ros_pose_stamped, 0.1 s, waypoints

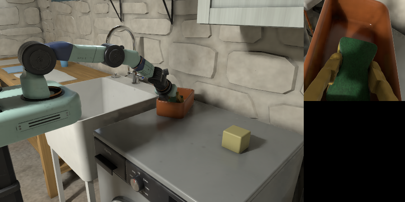R 615 2 63, 71 21 -68, 33 -94 5, 41. Camera -143 -687 447, 63 69 -36, 74 -67 -1
pose: {position: {x: 0.6146, y: 0.0019, z: 0.0634}, orientation: {x: -0.901, y: -0.162, z: -0.400, w: 0.046}}
gripper: {position: 0.0410}

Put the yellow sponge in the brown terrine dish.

pose: {position: {x: 0.6145, y: 0.0021, z: 0.0493}, orientation: {x: -0.901, y: -0.162, z: -0.400, w: 0.046}}
gripper: {position: 0.0397}
